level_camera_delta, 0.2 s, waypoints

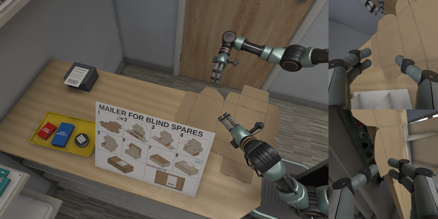R 272 874 721, -31 42 -85, -34 -88 -31, 17, tips 0 -18 145, 12 16 146, -12 17 146. L 255 753 411, -18 59 79, 57 71 -40, 42, tips 0 30 145, 12 -29 146, -12 -29 146. Base. Camera 905, 1 84 53, 100 -1 0

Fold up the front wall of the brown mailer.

R506484501493513487502t500499500i500501500m500501500 L500500500500499500501t500500500i500500500m500500500 B500500500
